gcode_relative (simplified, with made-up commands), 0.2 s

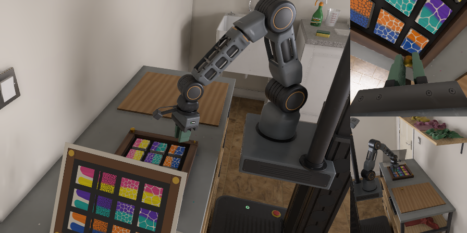R 393 215 97, 8 6 -99, 67 -74 1, 17. Base. Camera 221 1071 737, 19 -82 -54, -97 -25 4

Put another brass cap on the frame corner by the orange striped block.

G91 G1 X-8.2 Y48.8 Z0.0 A0.1 B0.1 C5.9 S0.0
